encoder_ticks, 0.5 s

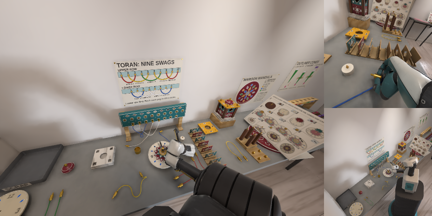R joints -18 31 104 -11 -100 147, 258 -520 23, 31 -29 -91, -68 -74 0, 1, tips 18 34 106, 19 57 108, 6 44 67, -10 40 60, -21 40 54. Torso joints 417. Base. Head -45 35. Camera 54 -68 717, 58 -58 -58, -71 -71 0
1844,2403,3234,1918,912,3719,1,18,34,106,19,57,108,6,44,67,-10,40,60,-21,40,54,417,0,0,2048,1537,2446

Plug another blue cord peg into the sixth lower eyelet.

1888,2423,3311,1815,850,3630,0,18,38,105,19,53,106,6,45,64,-10,40,58,-21,41,52,417,0,0,2048,1537,2446
